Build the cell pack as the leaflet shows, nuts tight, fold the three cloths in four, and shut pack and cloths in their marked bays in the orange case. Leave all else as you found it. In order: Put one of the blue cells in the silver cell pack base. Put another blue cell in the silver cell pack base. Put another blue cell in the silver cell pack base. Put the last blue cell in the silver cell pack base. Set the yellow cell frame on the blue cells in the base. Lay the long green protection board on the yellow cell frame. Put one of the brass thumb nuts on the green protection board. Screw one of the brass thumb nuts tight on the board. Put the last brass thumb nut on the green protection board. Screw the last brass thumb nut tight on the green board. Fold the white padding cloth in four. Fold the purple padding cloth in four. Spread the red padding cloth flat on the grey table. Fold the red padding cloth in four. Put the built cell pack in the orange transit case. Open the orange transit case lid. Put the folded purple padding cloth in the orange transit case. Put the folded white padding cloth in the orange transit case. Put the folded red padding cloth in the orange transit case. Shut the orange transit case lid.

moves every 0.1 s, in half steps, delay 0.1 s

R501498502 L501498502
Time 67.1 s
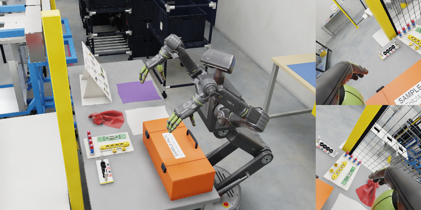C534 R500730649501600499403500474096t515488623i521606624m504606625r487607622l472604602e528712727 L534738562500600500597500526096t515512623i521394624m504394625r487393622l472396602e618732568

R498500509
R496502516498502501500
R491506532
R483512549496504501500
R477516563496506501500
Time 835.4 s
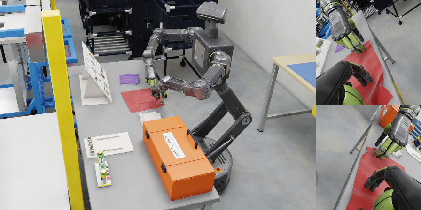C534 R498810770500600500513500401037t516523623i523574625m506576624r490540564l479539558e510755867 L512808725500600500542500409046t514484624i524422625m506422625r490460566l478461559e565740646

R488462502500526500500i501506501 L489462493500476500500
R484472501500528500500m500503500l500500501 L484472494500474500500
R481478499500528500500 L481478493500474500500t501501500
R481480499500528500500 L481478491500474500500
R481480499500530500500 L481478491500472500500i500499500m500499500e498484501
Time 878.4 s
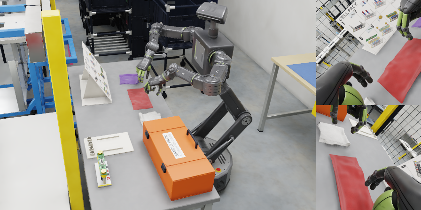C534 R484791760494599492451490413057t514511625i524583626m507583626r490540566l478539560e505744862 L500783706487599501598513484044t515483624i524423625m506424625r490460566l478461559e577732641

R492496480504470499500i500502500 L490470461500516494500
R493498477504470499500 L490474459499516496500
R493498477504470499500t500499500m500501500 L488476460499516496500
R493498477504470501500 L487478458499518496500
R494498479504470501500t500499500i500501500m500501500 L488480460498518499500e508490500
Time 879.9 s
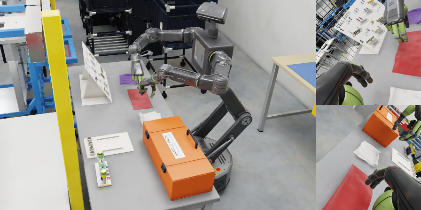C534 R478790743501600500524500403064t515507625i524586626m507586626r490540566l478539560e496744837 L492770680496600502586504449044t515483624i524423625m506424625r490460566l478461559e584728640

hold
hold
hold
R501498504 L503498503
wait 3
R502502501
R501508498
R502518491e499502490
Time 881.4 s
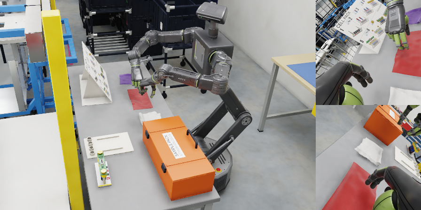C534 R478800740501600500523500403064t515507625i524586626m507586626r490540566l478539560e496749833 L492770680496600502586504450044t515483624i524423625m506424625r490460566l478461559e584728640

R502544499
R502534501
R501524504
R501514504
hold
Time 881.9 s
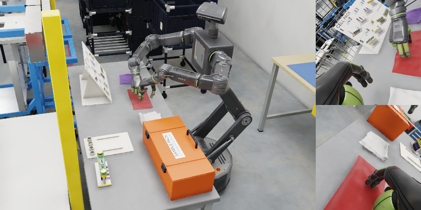C534 R478811739500600500523500403064t515507625i524586626m507586626r490540566l478539560e497755831 L492770680496600502586504450044t515483624i524423625m506424625r490460566l478461559e584728640

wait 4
R502496501
hold
hold
hold
R501502502
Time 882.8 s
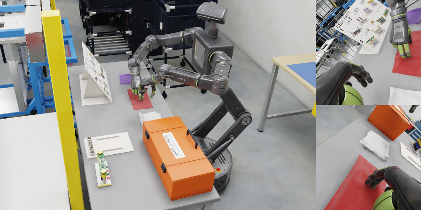C534 R478812738500600500523500403064t515507625i524586626m507586626r490540566l478539560e497755831 L492770680496600502586504450044t515483624i524423625m506424625r490460566l478461559e584728640

R501508502
R501512502
R502510501
R502506501
R503506503t500504500i500499500m500497500
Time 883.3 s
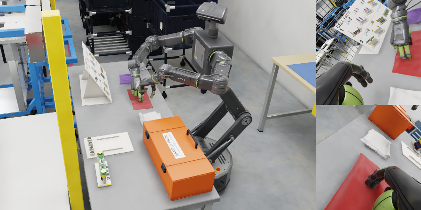C534 R478814738500600500523500403064t515507625i524586626m507586625r490540566l478539560e497757831 L492770680496600502586504450044t515483624i524423625m506424625r490460566l478461559e584728640

R503508503t500512499i500495500m500493499r500500497l501500498
Rt501520498i499491499m499490498
Rt501517498r500500497l501500497
Ri500492499m500493499r500500497
Rt500503500i500494500m500495501r500500497l501500498
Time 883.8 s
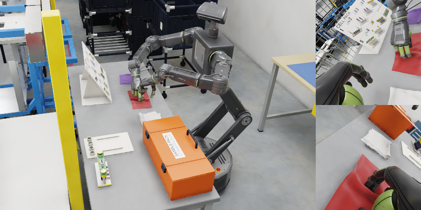C534 R478815738500600500523500403039t516523623i523579625m506576624r490540563l479540557e497757830 L492770680496600502586504450044t515483624i524423625m506424625r490460566l478461559e584728640

Rt500499501r500500497l500500498
Rt500498501i500497500m500498501r500500497l500500498
R502508506i500497500m500498500r500501499l500501498
Rr500502500l500501500
Rr500501502l500500501
Rl500499502
Rt500497500r500500502l500500502
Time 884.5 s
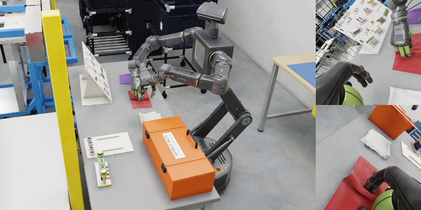C534 R478815738500600499523499403033t516524624i523573625m506571624r490541560l478540555e497757830 L492770680496600502586504450044t515483624i524423625m506424625r490460566l478461559e584728640

Rt499496501i501500501m500502501r500500502l500500502
Rt499495501i501501500m500504501l501499503
Ri500502500r500500502l501499503
Rt500498501i501500500m500502500r500500502
R502510506i500499500
Rt500502500m500498500r500499502
Rt501510498i499495499m500495499r500500499l500500498
R502508506t501516496i499492499m500492498r499500497
Rt501513497l501500497
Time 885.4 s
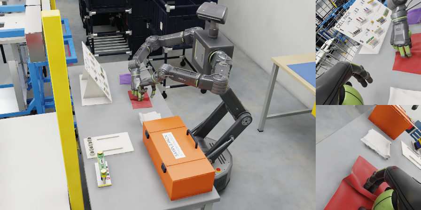C534 R478815738500600500523500403033t515524624i524573625m506571625r491540565l479539559e497757830 L492770680496600502586504450044t515483624i524423625m506424625r490460566l478461559e584728640

R501508504m500495499r500500497l501501497
Rt500500501m500498500r500500497
Rt499497502m500500501l500500498
Rt499495502i501500501r500501497l500500498
R500510508m500502501r500500499
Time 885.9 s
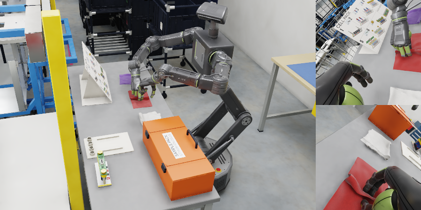C534 R478815738500600499523499403014t516536622i523566624m506564623r490541560l479540555e497757830 L492770680496600502586504450044t515483624i524423625m506424625r490460566l478461559e584728640

Rt499493502i501502501m500503501r500500502l500500502
R502510508t499490502i500503501m500505501r500499505l500500503
Rt499490502r500500503l500499503
R502510506t500490502i500504501m500504501r500500502l500500502
R502510506t500490501r500500502l500500502
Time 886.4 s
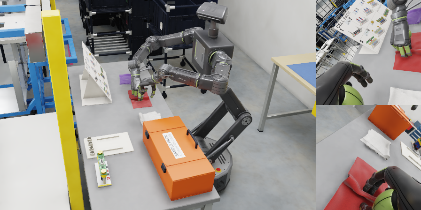C534 R478815738500600499523499403023t515530623i523567625m506569625r490540563l478539556e497757830 L492770680496600502586504450044t515483624i524423625m506424625r490460566l478461559e584728640

Rt500490501i501504500
R502510506t500491501r500500502l500500502
Rt500494501m501500501r500500502
Rt500498500i500501500l501500501
Rt501509499i499496500m500496499r500500499l501500499
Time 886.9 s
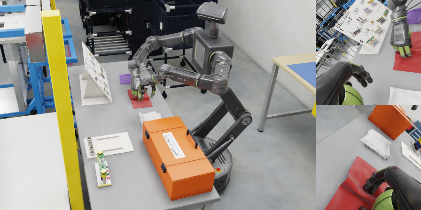C534 R478815738500600499523499403032t515523624i524571625m506570625r490540566l478539559e497757830 L492770680496600502586504450044t515483624i524423625m506424625r490460566l478461559e584728640

R502508508t501518496i499491498m499492497r500500497l501500497
Rt502522495i499490498m499491497
Rt501513496r500500497l501500497
R501506504t501504499i500497500m500498500l500500499
R501508504t499493502i500502501m500503501r500500501l500500501
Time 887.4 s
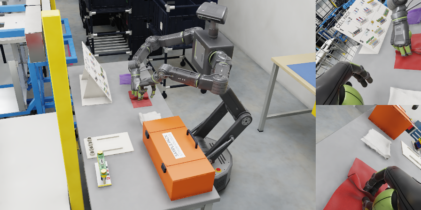C534 R478815738500600499523499403003t516542620i523561623m506561622r490540562l479539556e497757830 L492770680496600502586504450044t515483624i524423625m506424625r490460566l478461559e584728640

Rt499487504i501505502m501505502r500501503
R502508506t499485504i501506502m501506502r500501503l500500502
Rt499487503i501506502m501504502r500500502l500500502
Rt499489503i501506502m500503502r500500502
Rt499494502i501502501m500500501l500500502
